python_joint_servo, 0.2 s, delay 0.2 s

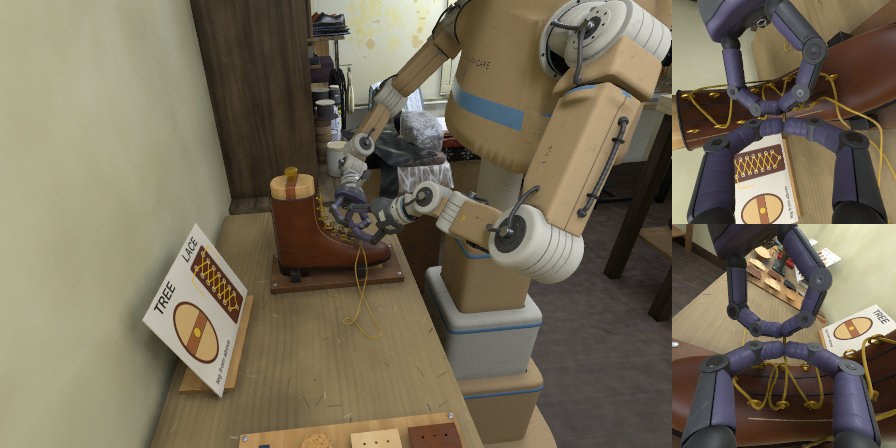R joints 40 25 -84 74 -10 25 96, 375 25 147, 14 96 -26, 87 1 50, 0, tips 0 -7 131, 0 7 132. L joints 30 31 -91 110 28 -43 46, 374 34 150, 67 -51 -53, -52 19 -83, 0, tips 0 7 130, 0 -7 131. Torso joints 667. Base. Camera 447 828 642, -4 -86 -51, -100 8 -5
right.servo_j([0.702, 0.444, -1.463, 1.284, -0.181, 0.434, 1.674])
right.gripper.move(0.000)
right.move_thumb(0.000, -0.007, 0.131)
right.move_index(0.000, 0.007, 0.132)
left.servo_j([0.518, 0.538, -1.595, 1.919, 0.492, -0.752, 0.808])
left.gripper.move(0.000)
left.move_thumb(0.000, 0.007, 0.130)
left.move_index(0.000, -0.007, 0.131)
torso.move(0.667)
base.move(0.000, 0.000, 0.000)

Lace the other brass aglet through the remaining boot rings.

right.move_thumb(0.000, 0.002, 0.123)
right.move_index(0.000, -0.011, 0.120)
left.gripper.move(0.014)
left.move_thumb(0.000, 0.015, 0.130)
left.move_index(0.000, -0.015, 0.131)
